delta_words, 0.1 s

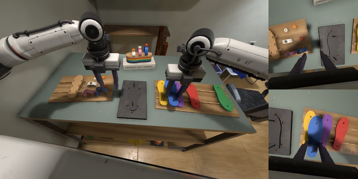R 192 396 283, 1 100 0, 100 -1 -9, 46. L -121 367 315, 0 100 0, 100 0 -3, 60. Base. Head 10 52. Camera 473, 0 78 62, 100 0 0

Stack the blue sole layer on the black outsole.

R left 57 up 7 near 1 tipleft 1 close 10 L left 57 away 12 ccw 1 B500500500 E500500
